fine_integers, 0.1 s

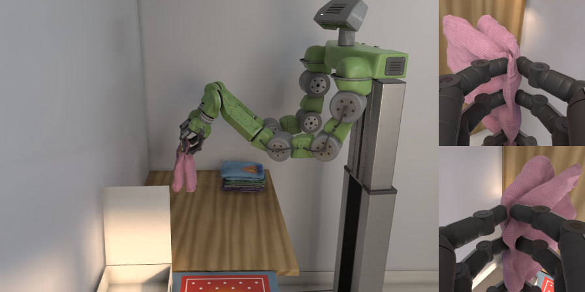R 648 -185 333, 53 7 -84, -85 -1 -53, 0, tips 18 -10 143, 18 6 143, -18 9 143, -18 -9 144. L 648 -73 333, 53 -12 -84, 85 0 53, 2, tips 20 9 144, 18 -9 144, -18 -10 144, -18 9 144. Base. Camera 632 1537 910, -7 -94 -33, -100 8 -1
64823,-18539,33283,-19026,18528,-4746,0,1755,-1002,14349,1842,598,14263,-1842,855,14330,-1842,-867,14366,64762,-7319,33253,18905,18307,4209,183,1976,923,14383,1842,-860,14383,-1842,-983,14418,-1842,936,14404,0,0,0

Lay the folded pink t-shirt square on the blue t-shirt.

64843,-18487,33289,-19011,18534,-4744,0,1804,952,13298,1842,-1998,12631,-1842,-2070,12552,-1842,2062,12544,64784,-7269,33261,18928,18284,4222,0,1871,-1031,13333,1842,2138,12558,-1842,2094,12506,-1842,-2159,12574,-41,-121,-9
